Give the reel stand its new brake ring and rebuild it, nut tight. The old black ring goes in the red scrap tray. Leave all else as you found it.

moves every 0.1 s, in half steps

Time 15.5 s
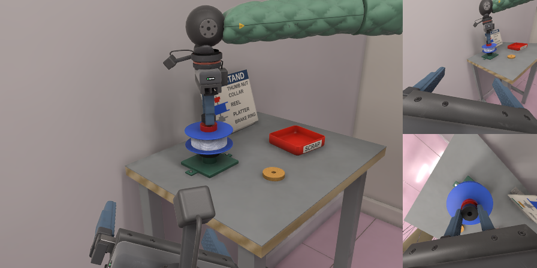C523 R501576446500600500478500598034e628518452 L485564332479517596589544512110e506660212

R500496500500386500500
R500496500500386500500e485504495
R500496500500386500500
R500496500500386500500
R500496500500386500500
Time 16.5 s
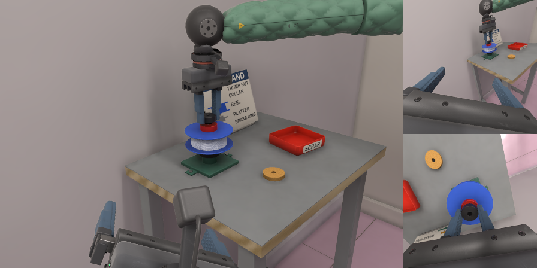C523 R501576446500600500424500435034e628518452 L485564332479517596589544512110e506660213

R502496500500384500500
R502496500500388500500e485506495
R502496500500422500500
hold
hold
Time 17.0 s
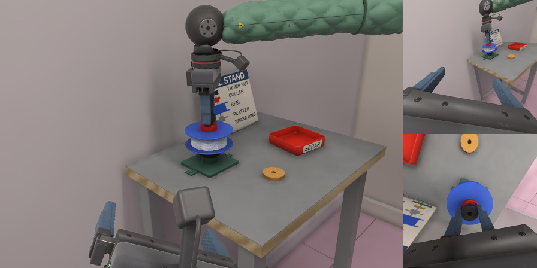C523 R501576446500600500479500402034e628518452 L485564332479517596589544512110e506660213

R502496500500500500500
hold
R502496500502500500510
R502496500500500500508
hold
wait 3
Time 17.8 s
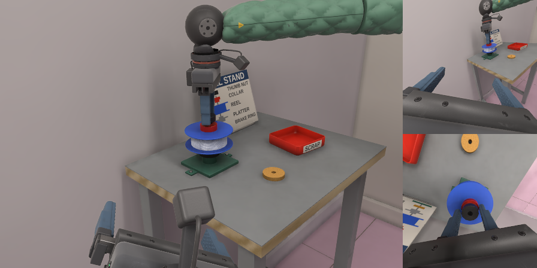C523 R501576446500600500480500402042e628518452 L485564332479517596589544512110e506660213

R502496498502504500500
R502496498502538500500e486486490
R502496498500580500500
R502496498500606500500e485490491
R502498498500612500500e486506498
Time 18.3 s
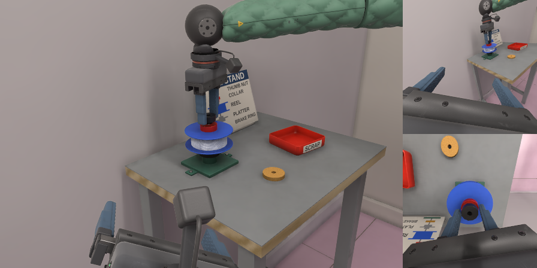C523 R501576446500600500437500422042e628513450 L485564332479517596589544512110e506660212

R502500500500614500500e486508498
R502498500500614502500e486508498
R502496498500614502500e488510500
R502496498500616500500e486508498
R502496500500614500500e484510497
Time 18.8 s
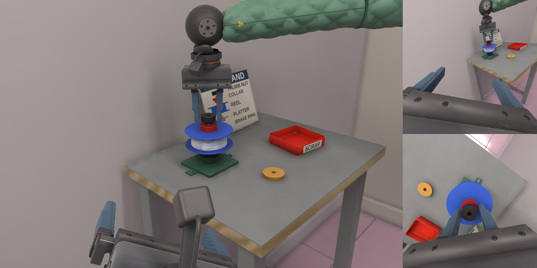C523 R501576446500600500401500515042e628513450 L485564332479517596589544512110e506660212

R502496500500612500500e486512500
R504498501500614500500e486510500
R504498499500612500500e486508498
R502498498500616500500e486510498
R502496498500616500500e486512500
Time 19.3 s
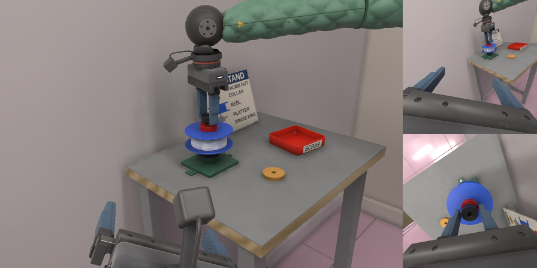C523 R501576446500600500462500592042e628514450 L485564332479517596589544512110e506660213

R502496500502612500500e486506498
R502498500502612500500e486508498
R502496498500614500500e486508498
R502496498500616500500e486508498
R502496500500614500500e486508498
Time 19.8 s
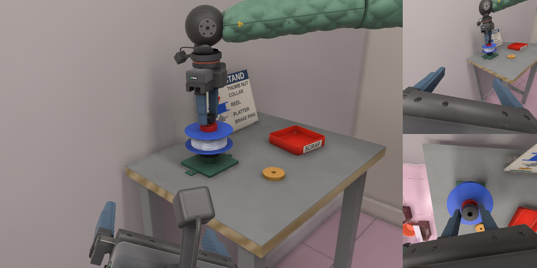C523 R501576446500600500559500581042e628513450 L485564332479517596589544512110e506660212

R502498500500614500500e486508498
R502498498500612500500e486508498
R502496498500614500500e486512500
R502496498500614500500e486512500
R502498500500614500500e486508498
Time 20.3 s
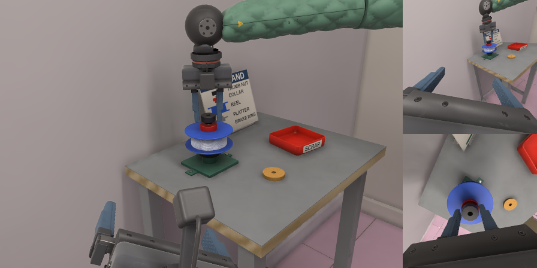C523 R501576446500600500600500491042e628514450 L485564332479517596589544512110e506660212

R502498500502612500500e486508498
R502496500502614500500e486508498
R502496498500612500500e486508498
R502496498500610500500e486508498
R502498498500576500500
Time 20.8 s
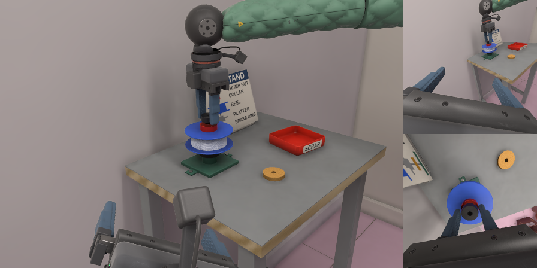C523 R501576446500600500545500411042e628513450 L485564332479517596589544512110e506660212

R502498500500534500500
hold
R502498498500500500487
R502498498
hold
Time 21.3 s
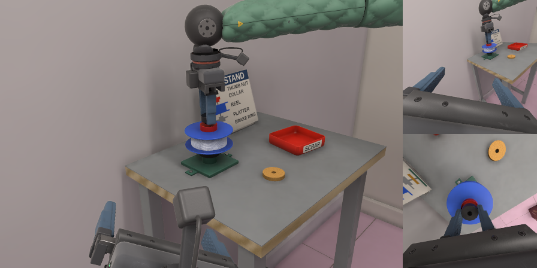C523 R501576446500600500531500405034e628513450 L485564332479517596589544512110e506660212

hold
R502498500500498500494
R502498500500464500500e487524504
R502498500500418500500
R502498500500394500500e489534508
R502498500500386500500
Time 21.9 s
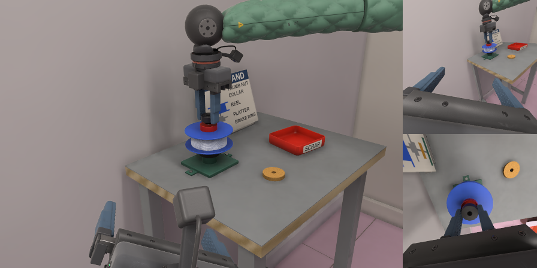C523 R501576446500600500577500437034e628516451 L485564332479517596589544512110e506660213

R502498500500386500500
R502498500500382500500
R502498502500384500500
R502498502500384500500
R502498502500384500500
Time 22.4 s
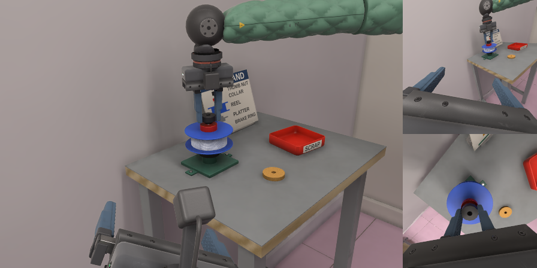C523 R501576446500600500594500534034e628518452 L485564332479517596589544512110e506660213

R500498502500384500500
R500498502500384500500e485504495
R500498502500386500500
R500498502500386500500
R500498500500386500500
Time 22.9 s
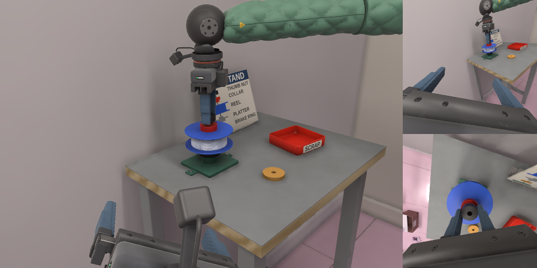C523 R502576446500600500520500598034e629518452 L485564332479517596589544512110e506660213

R500498500500384500500
R500498500500384500500e485502495
R500498500500386500500
R500498500502386500500
R500498500500386500500
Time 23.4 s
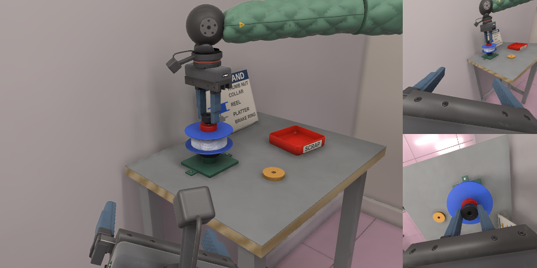C523 R501576446500600500426500567034e629518452 L485564332479517596589544512110e506660213

R500498498500386500500e485502495
R500498498502384500500
R500498498502384500500
R500498498500386500500
R500498498500384500500e486508498
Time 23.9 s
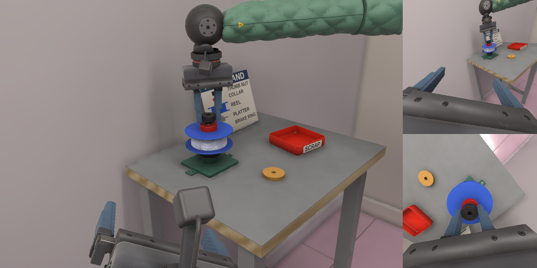C523 R501576446500600500404500472034e628518452 L485564332479517596589544512110e506660213

R500498498500384500500
R502498498500384500500
R502498498500386500500e487504496
R502498498500390500500
R502498498500422500500
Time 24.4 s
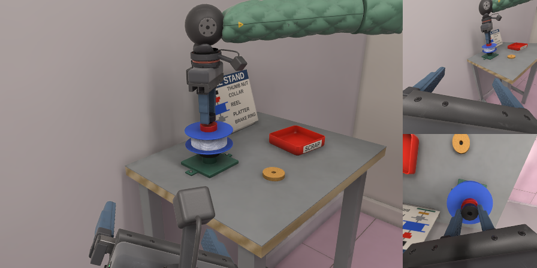C523 R501576446500600500473500404034e628518452 L485564332479517596589544512110e506660213

R502498498500464500500
hold
hold
R502498498500500500510
R502498498500500500508
hold
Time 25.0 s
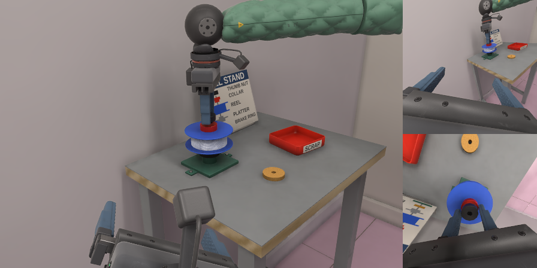C523 R501576446500600500480500402042e628518452 L485564332479517596589544512110e506660213

hold
R502496500500504500500
R502496500500538500500e488482488
R502496500500580502500
R502494498500608502500e487486490
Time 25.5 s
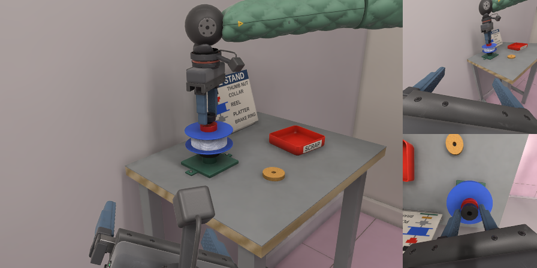C523 R501576446500600500445500416042e628514450 L485564332479517596589544512110e506660213

R504496499500614500500e486508498
R502498500500614500500e484512499
R502498500500614500500e484510499
R502498500500614500500e486510500
R504496501500616500500e486512500
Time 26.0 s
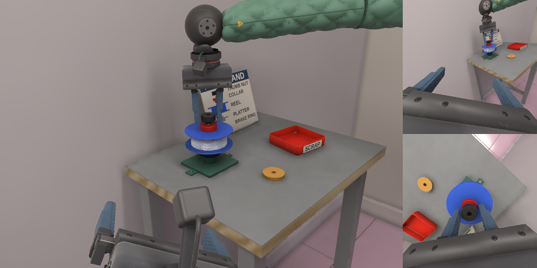C523 R501576446500600500400500504042e628514450 L485564332479517596589544512110e506660212

R502496498500612500500e486508498
R502496498500614500500e486508498
R502496498500612500500e486508498
R502498500502616500500e486510498
R502498500502614500500e486508498
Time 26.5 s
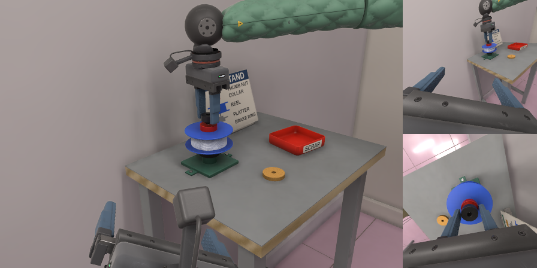C523 R501576446500600500452500588042e628514450 L485564332479517596589544512110e506660213

R502496498500614500500e486508498
R502496498500614502500e488506498
R502498500500614500500e486508498
R502496500500614500500e486512500
R502498498500612500500e486512500
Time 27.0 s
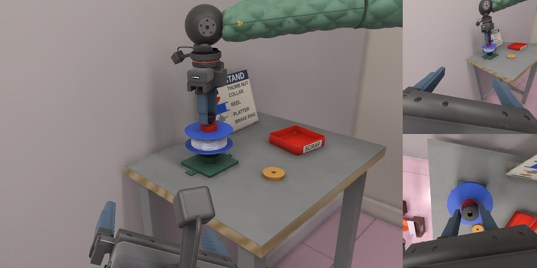C523 R501576446500600500550500586042e628514450 L485564332479517596589544512110e506660212

R504498499500612500500e486508498
R504496501500614500500e486506498
R502496500502614500500e486508498
R502496500502616500500e484512499
R502498498500616500500e484510497
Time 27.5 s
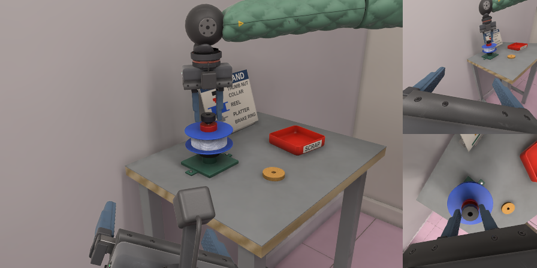C523 R501576446500600500600500501042e628514450 L485564332479517596589544512110e506660212

R502498498500612500500e486508498
R502496498500612500500e486508498
R502496498500612500500e486508498
R502498500500614500500e486508498
R502498500500610500500e486508498
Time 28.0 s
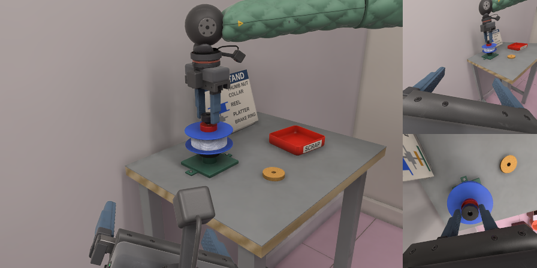C523 R501576446500600500553500415042e628513450 L485564332479517596589544512110e506660213

R502498500500576500500
R502496498500532500500e486508498
hold
R502498500500500500487
R502498500
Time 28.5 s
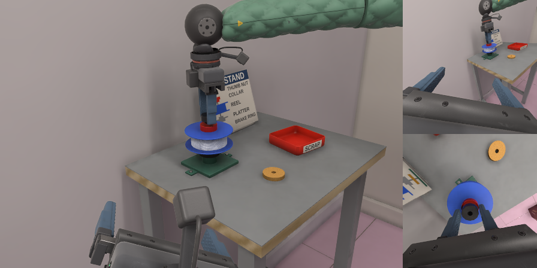C523 R501576446500600500531500405042e628513450 L485564332479517596589544512110e506660212

hold
hold
R502496500500496502500
R502496500500464502500e487520504
R502496500500420500494
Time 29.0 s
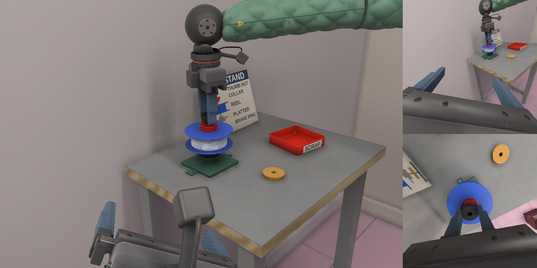C523 R501576446500600500547500412034e628514450 L485564332479517596589544512110e506660213

R502496500500394500500e487530506
R502496500500386500500
R502496500500386500500
R502496502500388500500
R502496502500384500500
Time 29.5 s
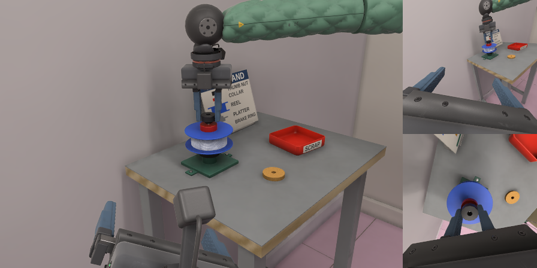C523 R501576446500600500600500493034e628517452 L485564332479517596589544512110e506660213

R502496502500386500500
R502496502500384500500
R500496502500386500500
R500496502500388500500
R500496502500386500500e485502495
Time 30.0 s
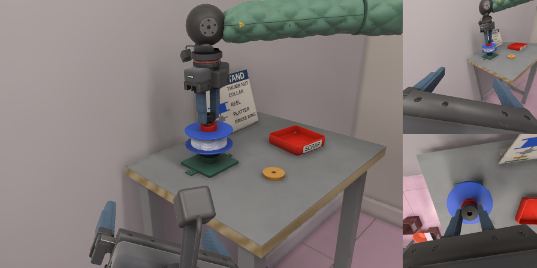C523 R502575446500600500556500583034e628519452 L485564332479517596589544512110e506660213

R500496502500384500500
R500496500500388500500
R500496500500384500500
R500496500500384500500e485504495
R500496500500384500500
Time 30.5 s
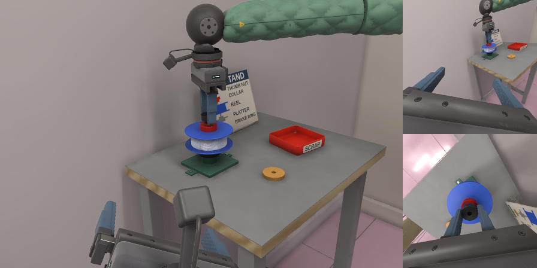C523 R502575446500600500459500591034e629518452 L485564332479517596589544512110e506660213

R500496500500384500500
R500496500500386500500
R500496498500386500500e485502495
R500496498500386500500
R500496498500386500500
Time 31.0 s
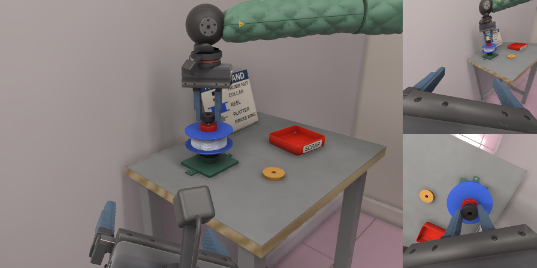C523 R501575446500600500401500512034e628518452 L485564332479517596589544512110e506660213

R500496498500386500500
R500494498500386500500e485504495
R500494498500386500500
R502492498500386500500
R502492498500384500500e487502496
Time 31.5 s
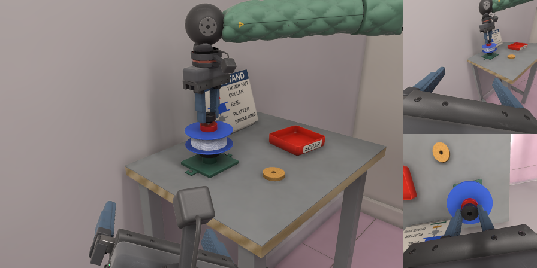C523 R501575446500600500439500421034e628518452 L485564332479517596589543512110e506660213

R502490498500386500500
R502490498500424500500
R502490498500468500500
hold
hold
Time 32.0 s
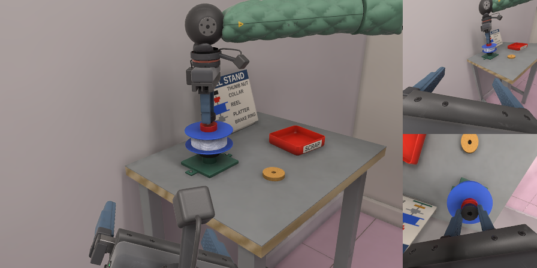C523 R501575446500600500479500402034e628518452 L485564332479517596589544512110e506660212

R502496498
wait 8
R502498498500500500510
R502498498500500500508
hold
hold
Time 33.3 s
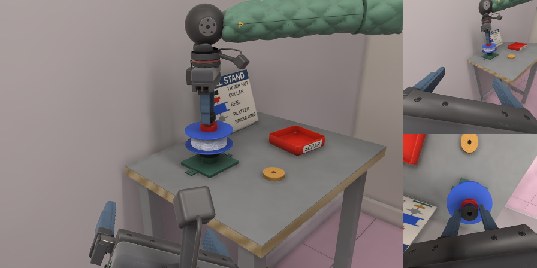C523 R501575446500600500479500402042e628518452 L485564332479517596589544512110e506660212

R502496500500522500500
R502492500500564500500
R502490500500598500500e487486490
R502492500502612500500e487492492
R504498501500612500500e487498494
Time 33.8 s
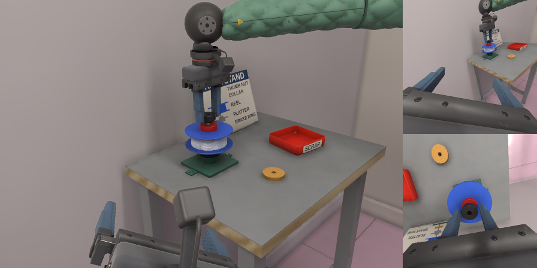C523 R501575446500600500421501439042e628514450 L485564332479517596589544512110e506660212

R502498500500614502500e487502496
R502496500500614502500e486506498
R502496498500614500500e486512500
R504498499500612500500e486510500
R502498500500614500500e486508498
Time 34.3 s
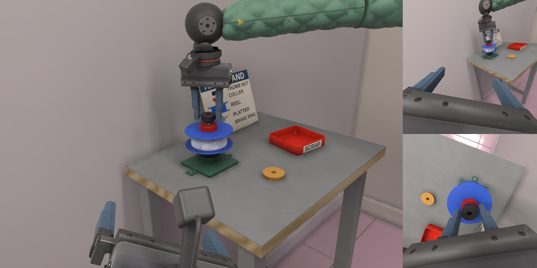C523 R501575446500600500407500536042e628514450 L485564332479517596589544512110e506660212

R502496500500612500500e486508498
R502496498500614500500e486510498
R502498498500614500500e486508498
R502498500500612500500e486508498
R502498500500614500500e486506498
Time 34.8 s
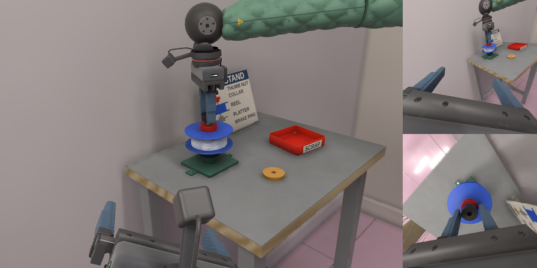C523 R501575446500600500482500598042e628513450 L485564332479517596589544512110e506660213

R502498498502614500500e486512500
R502496498502616500500e486512500
R502498500500612500500e486508498
R504498501500614500500e486506498
R502498498500616500500e486508498
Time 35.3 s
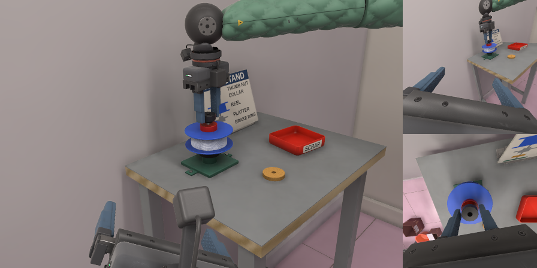C523 R501575446500600500576500565042e628513450 L485564332479517596589544512110e506660212

R502496498500614500500e486510498
R502496498500612500500e486510498
R502498500500614500500e486508498
R502498500500612500500e486508498
R502498500500614500500e486508498
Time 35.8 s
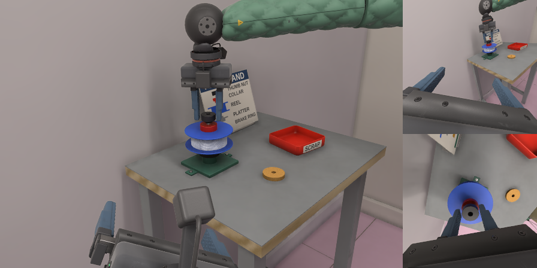C523 R501575446500600500595500469042e628513450 L485564332479517596589544512110e506660213

R502496498500614500500e486512500
R502496498500614500500e486510500
R502498498500612500500e486508498
R502498500500594500500e486508498
R502498500500550500500
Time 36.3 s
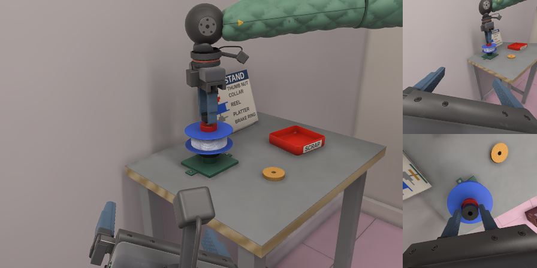C523 R501575446500600500533500406042e628514450 L485564332479517596589544512110e506660212

hold
hold
R502496498500498500487
hold
hold
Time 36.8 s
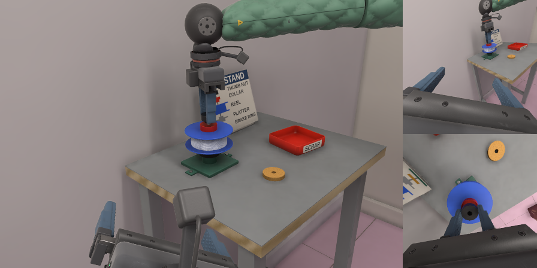C523 R501575446500600500531500405034e628513450 L485564332479517596589544512110e506660212

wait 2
R502498500502500500494
R502498500502480500500
R502498500500436500500e487524504
R502496500500402500500e487534508
R504496501500388500500
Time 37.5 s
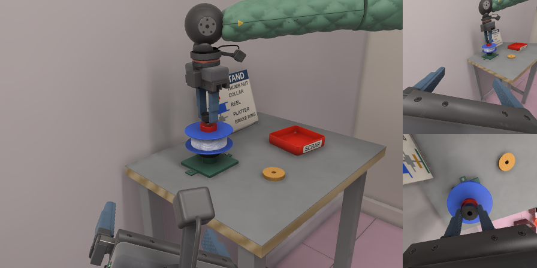C523 R501575446500600500565500424034e628516451 L485564332479517596589543512110e506660213

R502496502500386500500
R502496502500386500500
R502496502500384500500
R502496502500384500500
R502496502500384500500
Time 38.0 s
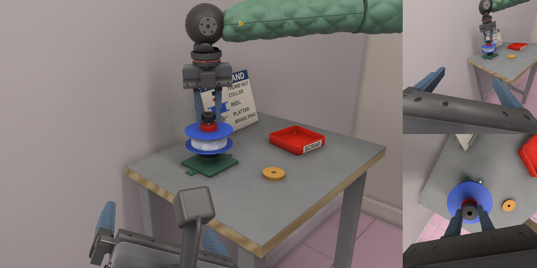C523 R501575446500600500599500516034e628518452 L485564332479517596589544512110e506660213

R500496502500384500500
R500496502500386500500
R500496502500384500500
R500496502500386500500e487504496
R500496502500386500500
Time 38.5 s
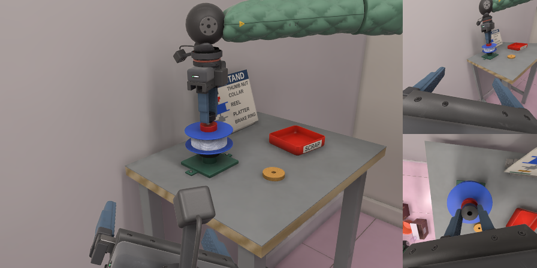C523 R502575446500600500537500593034e628518452 L485564332479517596589544512110e506660213

R500496502500386500500
R500496500500384500500
R498496500500386500500e485504495
R498496500500386500500
R498496500500384500500
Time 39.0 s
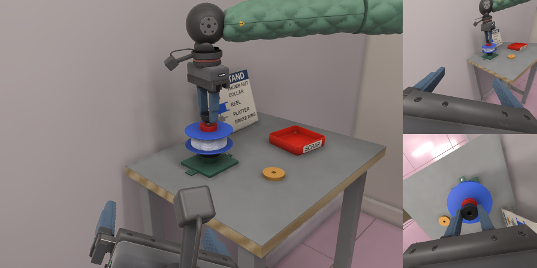C523 R502575446500600500439500579034e628518452 L485564332479517596589544512110e506660213

R500496500500386500500e484506497
R500496498500384500500
R500496498500388500500
R500496498500386500500e483504495
R500496498500382500500
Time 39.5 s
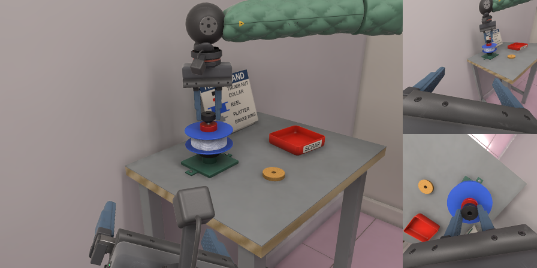C523 R501575447500600500400500490034e629518452 L485564332479517596589544512110e506660212

R500494498500382500500
R500494498500386500500
R502492498500386500500e485502495
R502492498500388500500e485500495
R502492498502408500500
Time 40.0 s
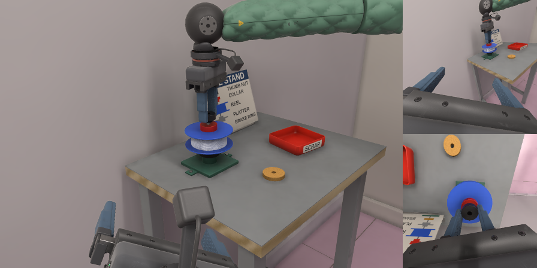C523 R501575446500600500459500409034e628518452 L485564332479517596589544512110e506660212

R502492498500450500500
hold
R502498500500498500500
hold
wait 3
R504494499
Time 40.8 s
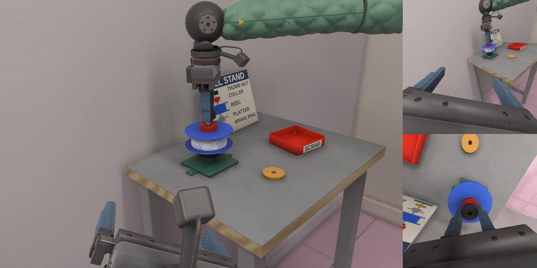C523 R501574446500600500480500402034e628518452 L485564332479517596589544512110e506660212

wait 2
R502496498
hold
R502496498500500500510
R502498498500500500508
hold
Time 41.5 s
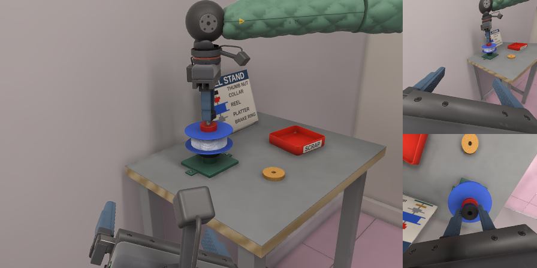C523 R501574446500600500480500402042e629517452 L485564332479517596589544512110e506660212

hold
R502496500500504500500
R502496500500538500500e486484488
R502496498500582500500
R502494498500608500500e486484488
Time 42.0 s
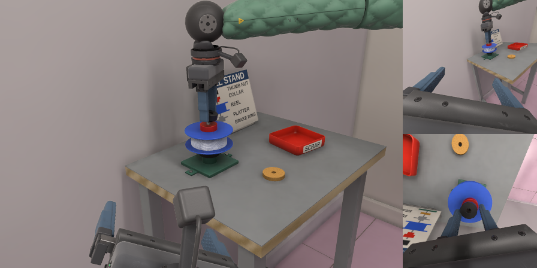C523 R501574446500600500453500412042e628513450 L485564332479517596589544512110e506660213

R504498501500614500500e486506498
R504500501500614500500e486510500
R502500500500616500500e486508498
R502498498500614500500e486508498
R502498498500616500500e486512500
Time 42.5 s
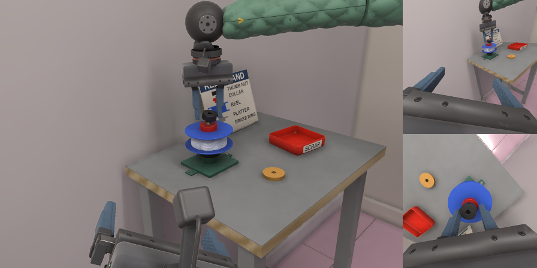C523 R501574446500600500400500496042e628513450 L485564332479517596589543512110e506660213

R502496500502616500500e486506498
R502498500502616500500e486508498
R502496498500616500500e486510498
R502498498500616502500e486510500
R502498500500614500500e488508498
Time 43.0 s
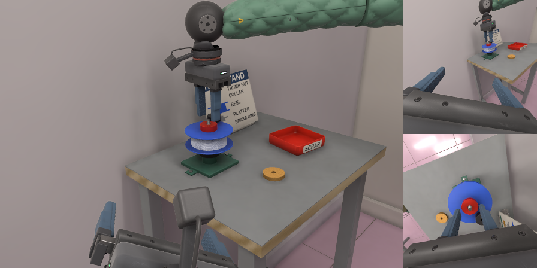C523 R501574446500600500446500584042e628513450 L485564332479517596589544512110e506660213

R504498501500616500500e486506498
R502498498500616500500e486508498
R502496498500616500500e486510500
R502498498500618500500e486512500
R502498500500616500500e486508498
